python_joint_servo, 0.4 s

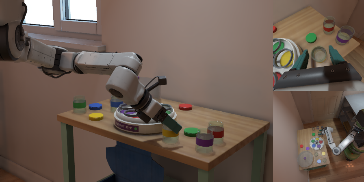R joints -34 72 98 127 -27 -74 112, 757 -249 60, 65 -37 -67, -50 -87 0, 68. Torso joints 377. Camera -212 -854 469, 77 59 -25, 61 -79 0
arm.servo_j([-0.593, 1.258, 1.705, 2.211, -0.476, -1.285, 1.954])
arm.gripper.move(0.068)
torso.move(0.377)

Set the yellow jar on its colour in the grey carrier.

arm.servo_j([-0.597, 1.258, 1.707, 2.212, -0.475, -1.283, 1.955])
arm.gripper.move(0.040)
